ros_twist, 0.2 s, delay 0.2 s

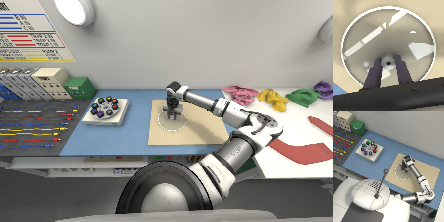R 676 -54 26, 0 -1 -100, -39 -92 1, 27. Base. Head -2 50. Camera 247 -3 600, 64 -2 -76, -3 -100 0

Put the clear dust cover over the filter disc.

twist: {linear: {x: 0.025, y: 0.161, z: 0.113}, angular: {x: 0.00, y: 0.00, z: 0.09}}
gripper: {position: 0.016}
cmd_vel: {linear: {x: 0.000, y: 0.000}, angular: {z: 0.00}}
head: {pan: 0.00, tilt: 0.00}
